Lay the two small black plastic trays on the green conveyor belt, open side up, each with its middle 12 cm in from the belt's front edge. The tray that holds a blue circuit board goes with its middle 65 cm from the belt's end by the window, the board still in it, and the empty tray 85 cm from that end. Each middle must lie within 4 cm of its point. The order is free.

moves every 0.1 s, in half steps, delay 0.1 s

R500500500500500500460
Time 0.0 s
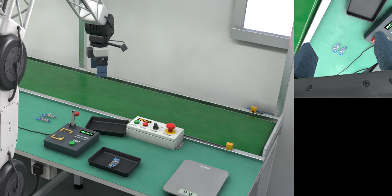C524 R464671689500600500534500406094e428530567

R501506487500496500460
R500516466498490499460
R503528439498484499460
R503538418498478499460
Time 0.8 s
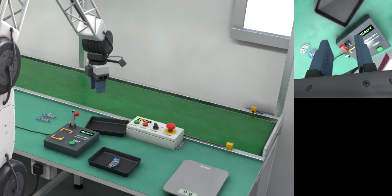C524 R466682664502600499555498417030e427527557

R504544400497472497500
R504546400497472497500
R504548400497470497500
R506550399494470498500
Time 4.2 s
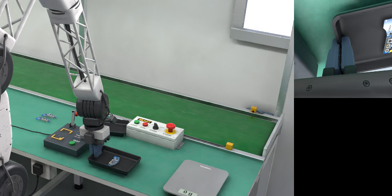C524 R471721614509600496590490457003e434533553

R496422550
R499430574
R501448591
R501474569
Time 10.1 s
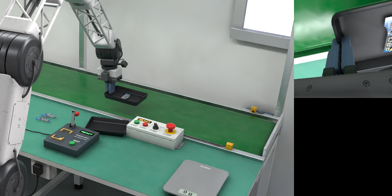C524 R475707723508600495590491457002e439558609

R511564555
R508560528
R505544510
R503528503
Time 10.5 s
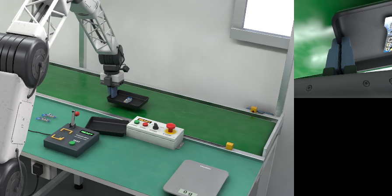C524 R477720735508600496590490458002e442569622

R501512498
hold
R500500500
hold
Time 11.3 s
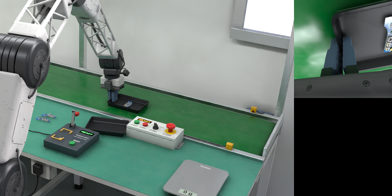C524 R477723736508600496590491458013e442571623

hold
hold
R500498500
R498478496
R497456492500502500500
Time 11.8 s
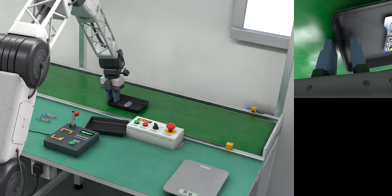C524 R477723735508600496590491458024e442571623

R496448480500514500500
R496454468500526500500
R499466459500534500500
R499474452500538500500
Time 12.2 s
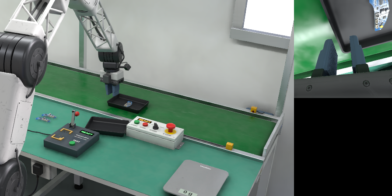C524 R477713730508600495584491446024e441565617

R501484448499538502500
R499486449500538500500
R499492446500538500500
R499494446500538500500
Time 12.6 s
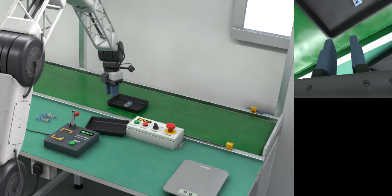C524 R477709720506600493565491425024e440559610

R499498446500536500500
R501500448500536500500
R501500448499538502500
R502502446499538502500
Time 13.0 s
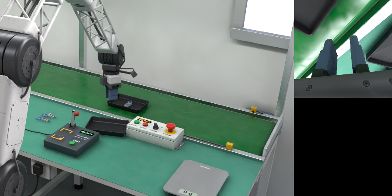C524 R477709708504600492543491410024e440554603

R502504446500538500500
R499506446498538499500
R498508448498538499500
R501508448500538500500
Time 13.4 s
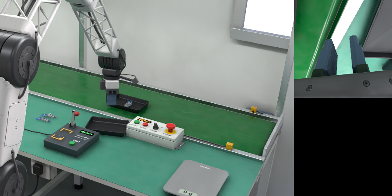C524 R477710696502600491515490402024e441550597

R502512449500538500500
R501520450500534500500
R500526463500524500500
R500530476
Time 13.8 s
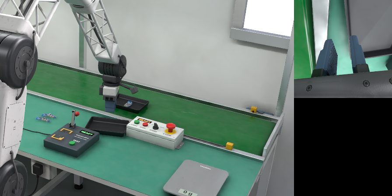C524 R478713686499600491490491401024e441548591

R499520489500504500500
hold
hold
R501512498
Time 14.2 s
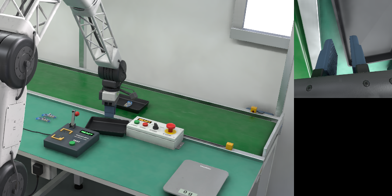C524 R478717684499600491486491401024e442549592

R505524497499500502500
R505528497
R505524497
R503518497
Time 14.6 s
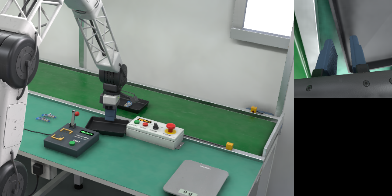C524 R478721683498600490486490401024e443551594

R503512497
R503506500
hold
hold
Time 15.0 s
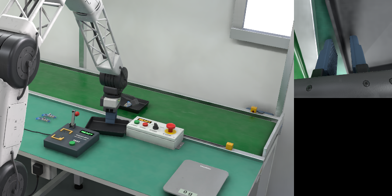C524 R479724683498600490486490401024e444552595

R500500500498500499476
hold
R500500500500500500500
hold
hold
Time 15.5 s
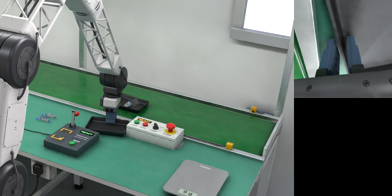C524 R479724683499599490486490401009e444553595

hold
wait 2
R499478507
R496456517
R489442543500504500500
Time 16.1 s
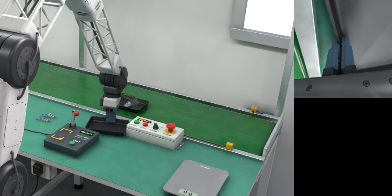C524 R479722683499600490486490401002e444552595

R482446569500508500500
R475456590499510502500
R472470600500510500500
R470484604500510500500
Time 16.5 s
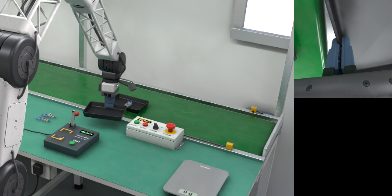C524 R475711697498599490481490402002e441551596

R469490606500512500500
R470496604500512500500
R469500606502510501500
R469500606502510501500
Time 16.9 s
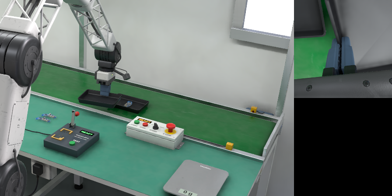C524 R468708719497599490473489404002e438558609

R468504604500512500500
R469508606500512500500
R469514606500512500500
R470528598501510498500
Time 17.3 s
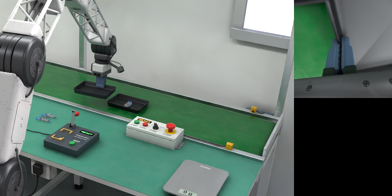C524 R461709741496599490465489407002e436568622

R472540587503510500500
R477550563502508501500
R485552535500506500500
R494542513
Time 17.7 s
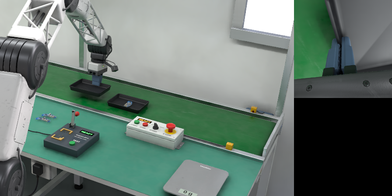C524 R455717759496599491459490410002e434581635

R497528503
hold
hold
hold
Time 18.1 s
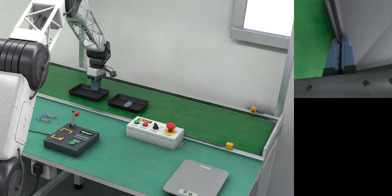C524 R454723761496599491458490410002e434585638

hold
R500500500500500500522
hold
hold
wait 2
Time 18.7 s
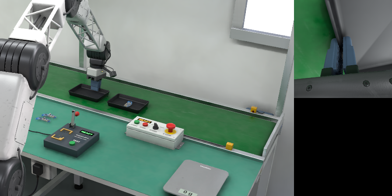C524 R454723761496600491458490410013e434585638

hold
R502492501
R502474501
R503452503502500501540
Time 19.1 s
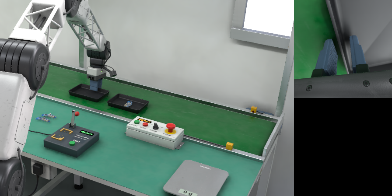C524 R454722761496599491458490410024e434585638

R502432501503500500540
R501420496505500497540
R498412487508500497540
R494416479508500497540
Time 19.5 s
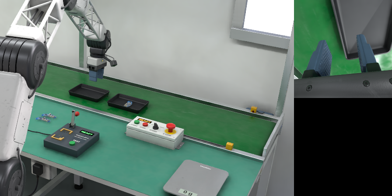C524 R454707761497600494457493410051e433578633

R492426472507500495536
R494442473505500497500
R496460478504500498500
R498478487
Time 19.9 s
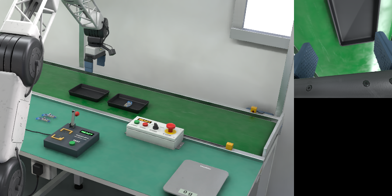C524 R453693755499600499457499410094e431566623

hold
R498500499
hold
hold
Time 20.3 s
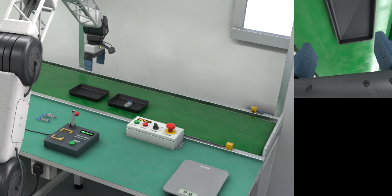C524 R453691754499600500457499410094e430564620

hold
hold
hold
hold
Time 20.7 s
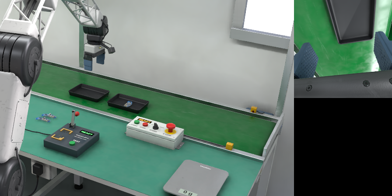C524 R453691754499600500457499410094e430564620

hold
hold
hold
hold
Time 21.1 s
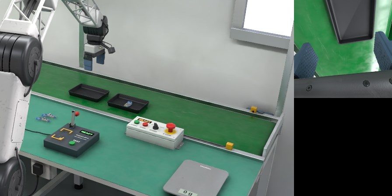C524 R453691754499600500457499410094e430564620

done
